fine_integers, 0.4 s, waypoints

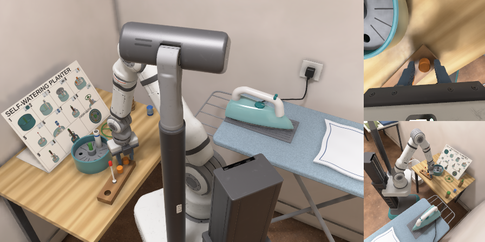R 416 167 55, 7 0 -100, 10 -99 1, 40. Base. Camera -537 329 1107, 68 -29 -67, -40 -91 -1
41574,16688,5494,31291,1569,1154,4011,0,0,0

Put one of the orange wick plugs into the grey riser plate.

41575,16676,5454,31292,1570,1167,11,-9,0,0
